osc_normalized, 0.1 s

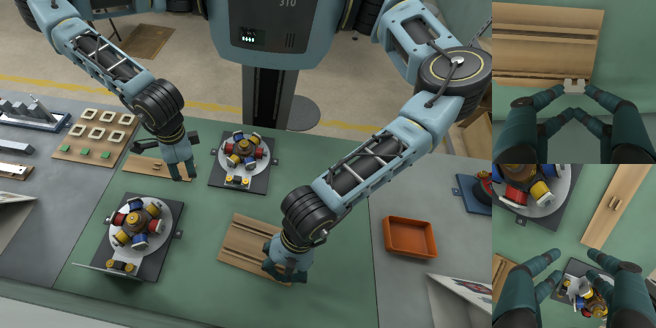R 415 -161 115, -1 0 -100, -90 -44 1, 37, tips 19 -26 131, 19 27 131, -19 26 131, -19 -26 131. L 605 117 64, 25 -3 -97, 11 99 0, 26, tips 19 21 130, 19 -21 131, -19 -5 127, -19 6 127. Base. Camera 704 50 647, -52 -9 -85, -18 98 0

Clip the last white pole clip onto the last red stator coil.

[0.000, 0.000, 0.000, 0.000, 0.000, 0.000, 0.35, 0.000, 0.000, 0.000, 0.000, 0.000, 0.000, 0.000, 0.000, 0.000, 0.000, 0.000, 0.000, -0.133, -0.026, 0.044, 0.000, -0.002, 0.180, 0.81, 0.000, 0.000, 0.000, 0.000, 0.000, 0.000, 0.000, 0.000, 0.000, 0.000, 0.000, 0.000, 0.000, 0.000, 0.000]
